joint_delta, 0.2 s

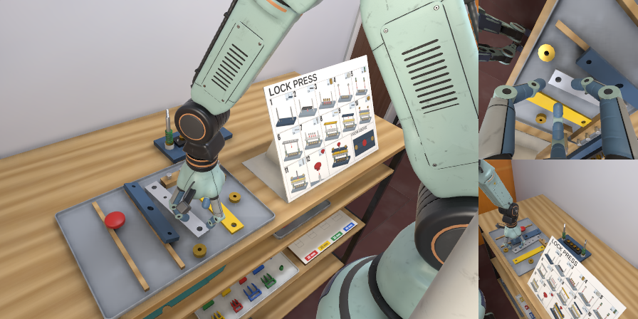R joints -25 26 123 -5 25 22, 361 171 62, 0 0 -100, 99 11 0, 47, tips 0 -31 147, 27 16 146, -27 15 147. Torso joints 309. Base. Camera -29 428 612, 57 -52 -64, -61 -79 9

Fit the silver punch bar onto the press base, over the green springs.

R498502494501504496501t500500500i500500500m500500500 B500500500
